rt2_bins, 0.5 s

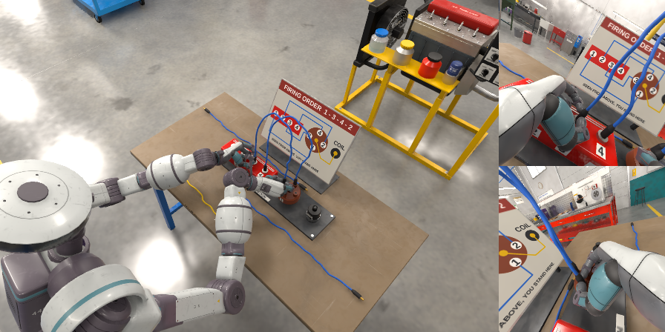R 884 -65 93, 77 11 -63, 14 -99 0, 2, tips 27 42 134, 29 73 137, 9 56 79. L 877 119 86, 51 -70 -50, -81 -58 0, 3, tips 25 -41 134, 30 -72 136, 9 -56 79. Base. Camera 173 -640 1369, 41 46 -79, 75 -66 0

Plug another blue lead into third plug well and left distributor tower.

0 128 128 128 128 128 128 224 127 120 129 127 137 127 128 127 133 128 128 128 128 128 128 223 128 136 129 126 119 128 128 129 132 128 128 128
